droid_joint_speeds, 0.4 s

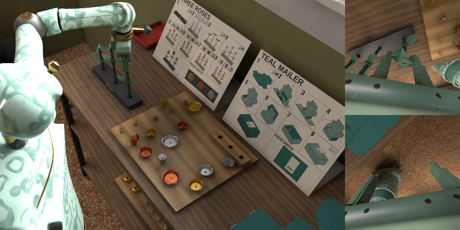R joints 95 57 -77 91 131 -124 77, 521 -355 226, 0 0 -100, 0 -100 0, 110. L joints 97 101 -88 102 125 -110 28, 332 581 188, 0 1 -100, -13 -99 0, 42. Torso joints 296. Base. Camera 312 -566 1127, 11 67 -73, 99 -17 -1

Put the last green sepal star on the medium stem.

[0.00, 0.00, 0.00, 0.00, 0.00, 0.00, 0.00, 0.00, -0.04, 0.00, -0.09, 0.00, -0.10, 0.18, -0.08, 0.66, 0.000, 0.000, 0.000, 0.000]
